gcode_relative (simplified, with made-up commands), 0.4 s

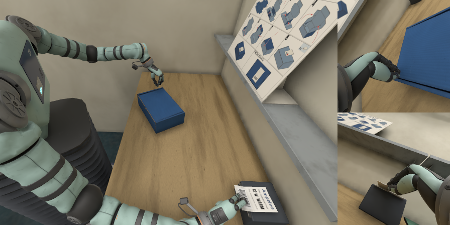R 523 -538 890, 91 6 -40, 40 -25 88, 0, tips 12 35 104, 18 42 105, 3 46 104. L 556 110 923, 0 0 -100, -74 67 0, 0, tips 12 -35 104, 19 -42 106, 3 -42 104. Base. Camera 238 -569 1405, 37 63 -68, 87 -48 3

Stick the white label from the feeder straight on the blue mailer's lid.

T1 G91 G1 X-6.2 Y3.6 Z38.9 A0.0 B0.0 C0.0 S0.5
T1 M100 (thumb) 0.2 -4.6 2.6
T1 M100 (index) 0.1 2.0 0.7
T1 M100 (middle) -0.1 1.2 1.0
T2 G91 G1 X-0.5 Y0.3 Z0.3
